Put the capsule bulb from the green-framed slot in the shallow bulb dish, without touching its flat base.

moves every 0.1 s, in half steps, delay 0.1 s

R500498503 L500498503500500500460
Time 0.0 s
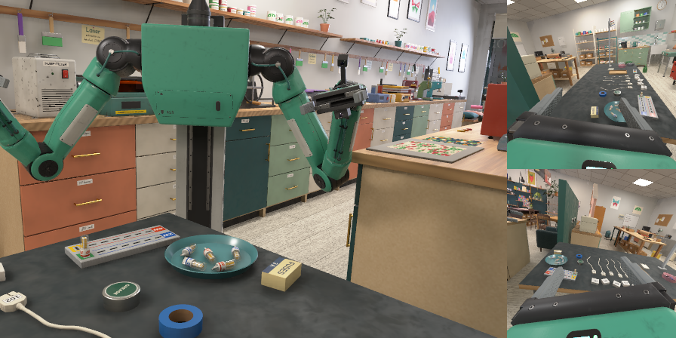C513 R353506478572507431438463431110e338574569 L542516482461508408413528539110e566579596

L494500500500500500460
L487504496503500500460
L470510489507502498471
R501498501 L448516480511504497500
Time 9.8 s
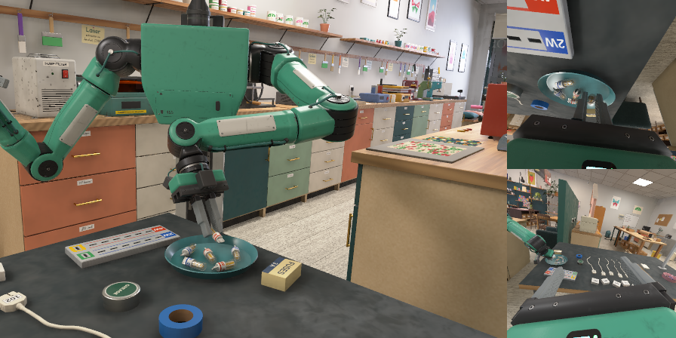C513 R353506478572507431438464431110e338574569 L486581449537580453578501562016e550524509

L504516498
L504518498500502500500
L504514501
L503508503
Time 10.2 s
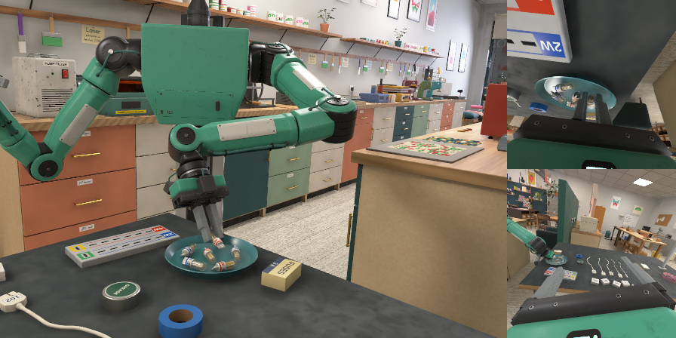C513 R353506478572507431438464431110e338574569 L486585448537580452579500562016e550525509

L501504501
hold
hold
hold
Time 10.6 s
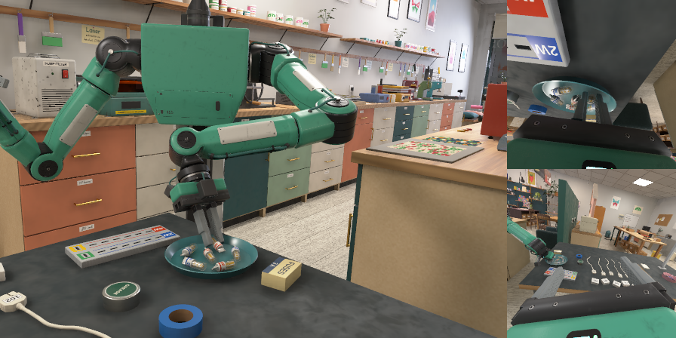C513 R353506478572507431438463431110e338574569 L486586448537580452579500562016e550526510

L500498503500500500509
hold
L501498501
hold
L501494501
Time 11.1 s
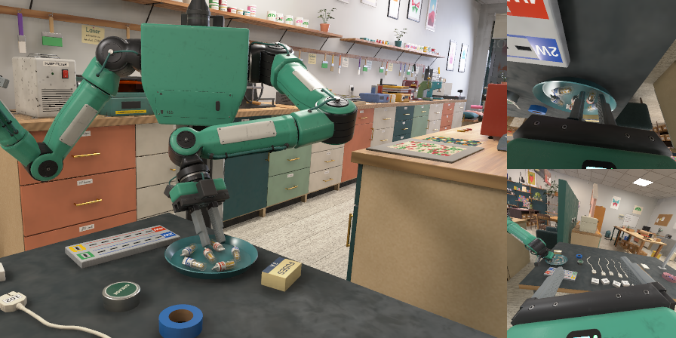C513 R353506478572507431438464431110e338574569 L486586448537580453579500562025e550526509

L503486503
L502470504
L499452504
L495436509e501460487
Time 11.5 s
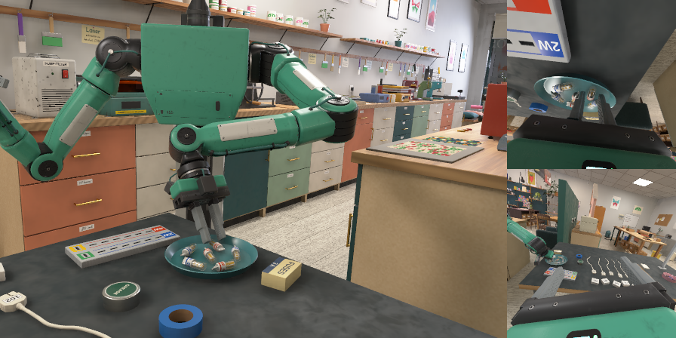C513 R353506478572507431438463431110e338574569 L486581449537580452579500562025e551523509

L491420516e502440483
L488418522e498446485
L487426523e495440485
L487438521e489442485
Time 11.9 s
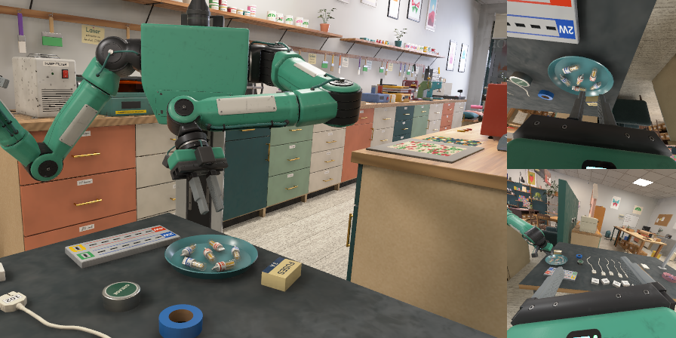C513 R353506478572507431438464431110e338574569 L484565452537580452579501562025e551510506

L488448519e492460490
L492464515e494478495
L496478510e496480496
L499488507e496480496
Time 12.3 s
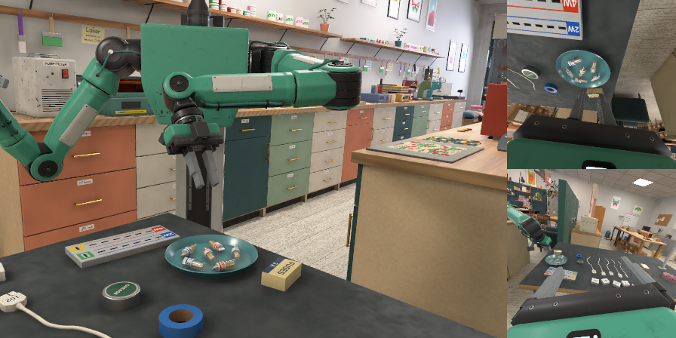C513 R353506478572507431438463431110e338574569 L481556455537580452579501562025e550503504

hold
hold
L501498501
hold
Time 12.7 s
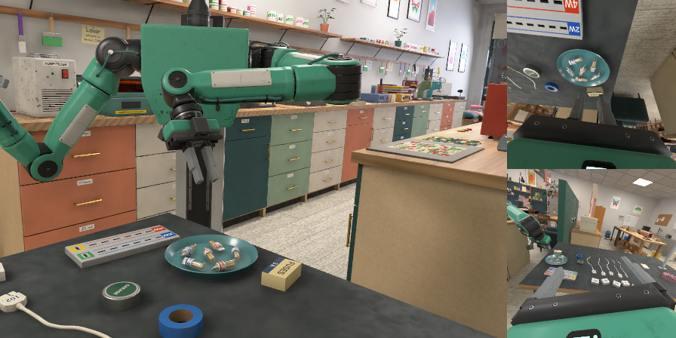C513 R353506478572507431438464431110e338574569 L481555455537580452578501562025e550502504

hold
hold
hold
hold
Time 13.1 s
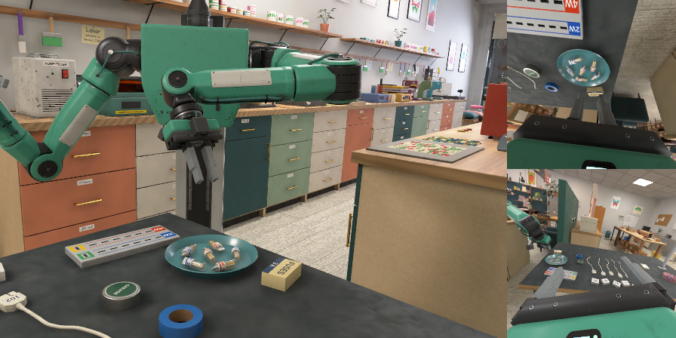C513 R353506478572507431438463431110e338574569 L481555455537580453579501562025e550502504

hold
hold
hold
hold
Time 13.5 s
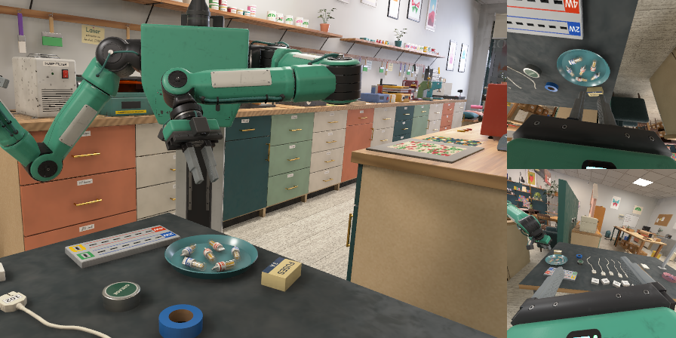C513 R353506478572507431438463431110e338574569 L481555455537580453579501562025e550502504

done
